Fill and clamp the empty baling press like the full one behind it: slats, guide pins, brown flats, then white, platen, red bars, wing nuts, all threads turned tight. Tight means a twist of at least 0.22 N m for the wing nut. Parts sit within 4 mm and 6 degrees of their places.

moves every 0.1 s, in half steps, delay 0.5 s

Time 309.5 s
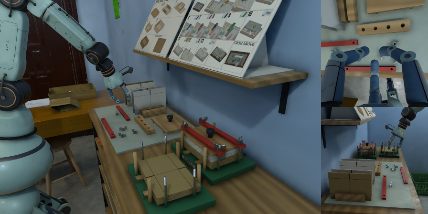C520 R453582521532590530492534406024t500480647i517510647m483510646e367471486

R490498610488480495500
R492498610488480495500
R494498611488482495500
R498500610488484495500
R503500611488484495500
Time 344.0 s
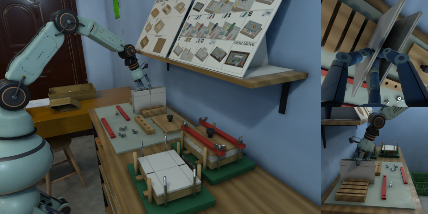C520 R474592578536592516541500409009t500485647i508505647m490506647e394495517

Ri489492492
Rm509492494
Ri490491493
hold
R498496499
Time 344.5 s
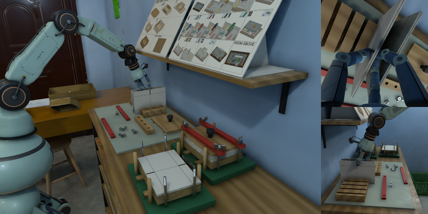C520 R474592578536592516541500409003t500486646i506504646m494505645e394495517

R488482495
R472466487
R446468475
R422476463
R408482458i491490493m509491494
R403484455
R403486455
R408482456501500502500
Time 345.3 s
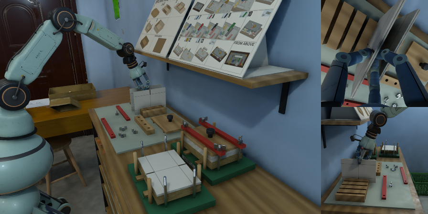C520 R470587576536592516541500409003t500486646i506504646m494504645e388489513

R422466463509500502500
R442448470517502502500
R477426475529506501500i492490493m507491494
R508410477537510498500
R530408465539516498500
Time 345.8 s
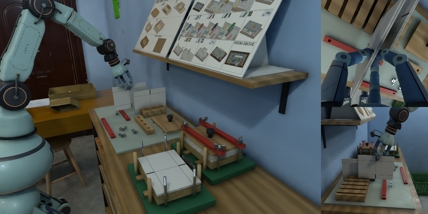C520 R442582563536592517541501409003t500486646i506504646m494504645e371475500

R539420450533522501500
R547446434524526504500
R553470420517528508500
R556490415511528510500
R555502413509526510500
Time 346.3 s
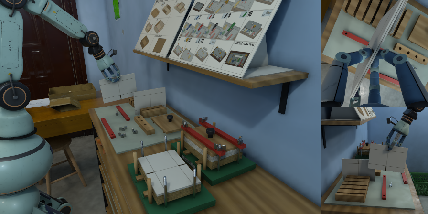C520 R437563557539585536536522409003t500486647i506503646m494504645e354468482

R554508409507526511500i493491495m506491495
R552510408505526511500
R550514408507526511500
R548516407506526509500
R543514406505528505500
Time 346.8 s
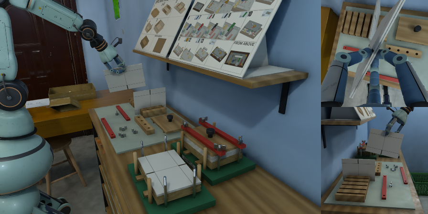C520 R450553536544580542512541410003t500486647i506503646m494504645e350468480

R538510403507528502500
R532510402508528500500
R531510401508530498500
R529510399507530496500
R527510398507530494500t501513493i494490494m505491495
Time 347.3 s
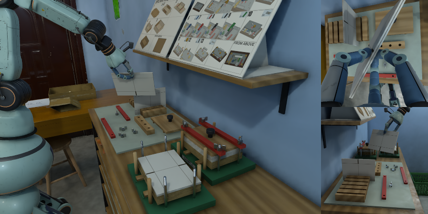C520 R465556508547581536484548414003t500486647i506503646m494503645e357469482

R527510398509530494500
R525508400509530494500
R525510400508530492500
R524510403508530490500
R525510398510530489500
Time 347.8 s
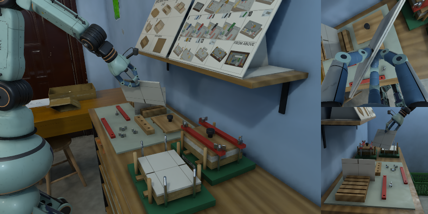C520 R473559483556577530465555424003t500486647i506503646m494503645e364470480

R525510398510530489500
R523512399508530490500
R523514401508528490500t501514493i494491495m504491496
R521514401507528488500
R521516399507528488500
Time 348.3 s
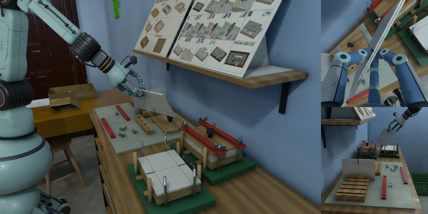C520 R480561455568570520451564441003t500485647i506503646m493503645e372472474

R519520402505528488500
R520522406504528491500
R515520424500522494500
R510516446498514494500
R505510472499508496500
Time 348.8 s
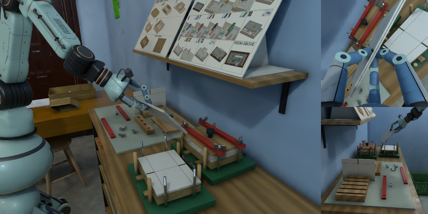C520 R487565423579561504444575464003t500485647i506503646m493503645e382476464

hold
hold
hold
R502522501
R505548503502502501500
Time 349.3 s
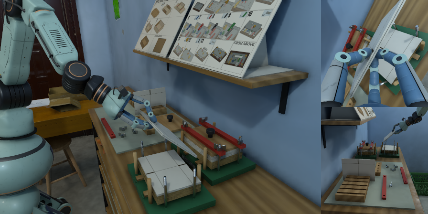C520 R490570404582556491444579475003t500485647i506503646m493503645e388480456

R509570504
R509576504500500500500
R507560502
R502538501t501511495i495494496m504494497
Rt500504498i498498499m501498499
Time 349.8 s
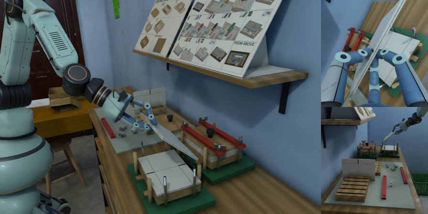C520 R491575405582556491443579475003t500485647i506503646m493503645e391482454

Rt500499500i501500500m499500500
R498498501t500497500i503501500m497501500
R498498501502498501500t500495500i505502500m495502500
R499496496511488503500t500494499i511506500m491505500
R498496492520476505500t500497500i509505501
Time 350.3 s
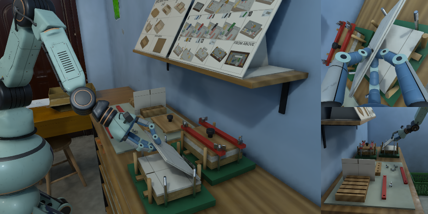C520 R492588405582556491443579475004t500485647i506504646m493504646e398488450

R495498491522472506500t500501500i505503501m495503501
R496500493520474507500t500503500
R497500495520476507500
R494504493520478505500
R480526489515484494500
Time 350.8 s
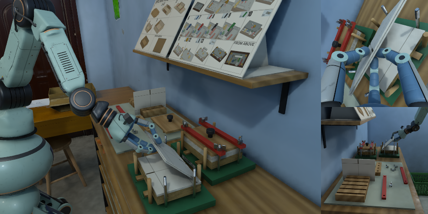C520 R492587405582558499444579476018t500478647i513507646m487507646e398489446

R472550487512494482500
R472558489509500481500
R479556491505500486500
R481546493502500491500
R479536491
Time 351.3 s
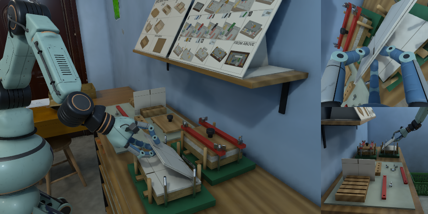C520 R489590404576558530446582479022t500481647i516509647m483509646e400496435

R475522490
R475514490
R484506494
hold
R505500503
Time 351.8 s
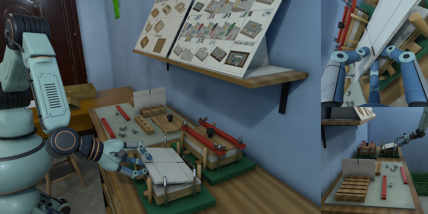C520 R484602401582547532456588482022t500481647i516509647m483509647e402504425

R509500504
R511500503
R509500504
R507500504
hold
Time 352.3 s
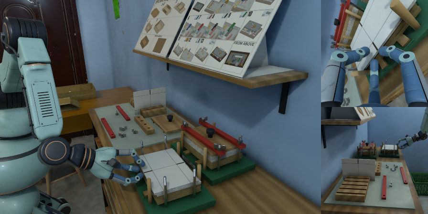C520 R479605400582547532456588482022t500481647i516509647m483509647e401505424

hold
hold
R479482491
R460462488500498500500t500499500i501501500m499501500
R452448515495492503500
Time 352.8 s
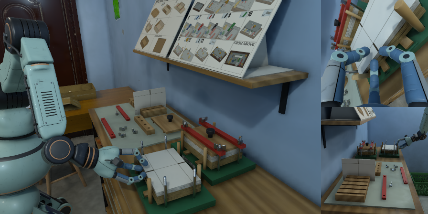C520 R482605401582548532456588482022t500481647i516509647m483509647e402505424

R457444547487484506500
R469450577482478509500
R482458596478474512500
R491468606476472511500
R495476607478472510500
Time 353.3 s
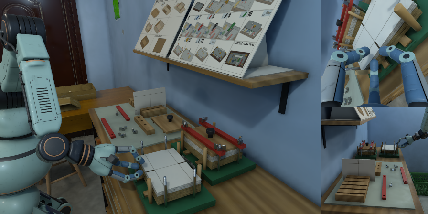C520 R476599400581548533456588481023t500481647i517509647m483509647e397499426

R499480606478472510500
R502486607478472510500
R502490609480474510500
R504492609479474508500
R506494608479474508500
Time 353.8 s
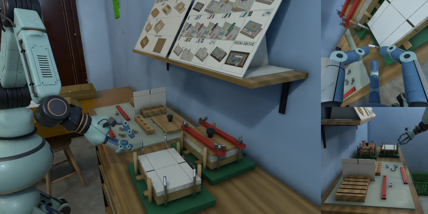C520 R470588424569561538456578455024t500480647i517510647m482510647e391484447

R506494608479474506500
R506496608479474506500
R506496608478474504500
R507498610480474503500
R506498608480474503500
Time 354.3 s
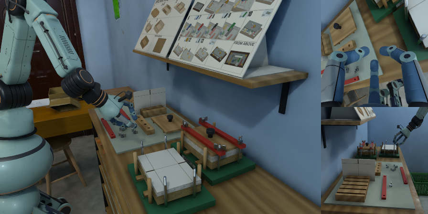C520 R470585454553575539464562430024t500480647i517510647m482510647e385477466

R504498609480474501500
R505500611481474499500
R504500609483476498500
R504500609482476496500
R504500609482474496500
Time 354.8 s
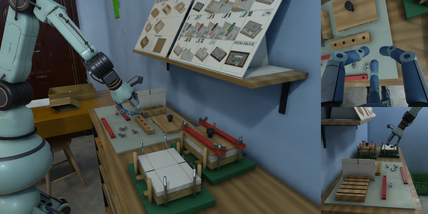C520 R472585486540586533483542411024t500480647i517510647m482510647e382475478

R504498607484474496500
R502498609484476496500
R502498609484476496500
R502494609486476493500
R501492612486478493500
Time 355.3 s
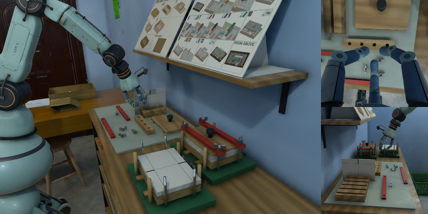C520 R473585514535590526503527404024t500480647i517510647m482510647e383477488

R500490608486480493500
R501488605488480493500
R500488587490484494500
R498490563493490496500
R499494533
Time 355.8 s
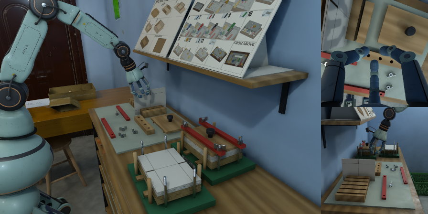C520 R474584544534592520526511404024t500480647i517510647m482510647e387482499

hold
hold
hold
R506516500500498500500
R513530503500496500500
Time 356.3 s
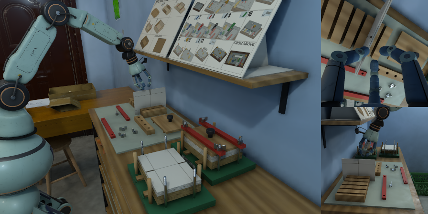C520 R474581567536592515539500408024t500480647i517510647m482510647e389487509

R516536504502496499500
R514534505
R512532505
R512528505
R507518502
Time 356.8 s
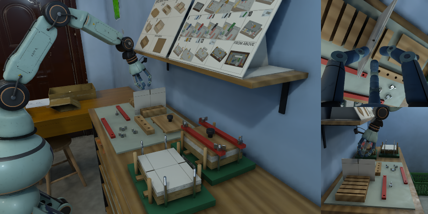C520 R475583567536592515540500408024t500480647i517510647m482510647e391489510

hold
hold
Rt500505500i495497499m504498500
hold
Rt500505500i495497500m504498500
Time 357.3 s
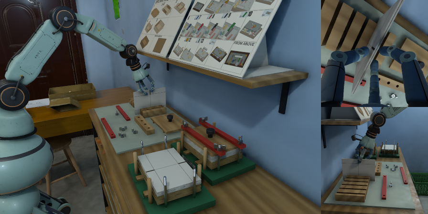C520 R478592569535592517541501409024t500480647i517510647m482510647e395493512

Rt500505500i496498500m505497500
Rt500505500i496498500
Rt500500499i495497500m505497500
Rt500499499i495496499m500500499
Ri495496499
